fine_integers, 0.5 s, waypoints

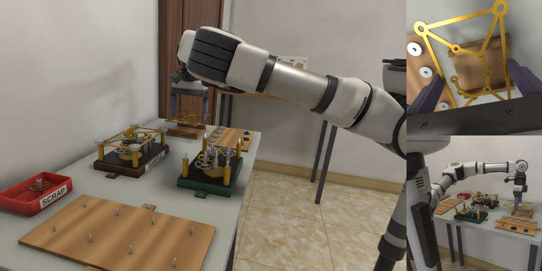R 747 -282 71, 1 0 -100, 100 0 1, 96. Base. Camera 470 513 294, 25 -91 -33, -96 -29 6
74669,-28164,7116,22183,22155,135,9587,0,0,0

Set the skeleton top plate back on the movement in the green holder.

64956,-12604,11442,22204,22185,91,8785,-9,-7,0
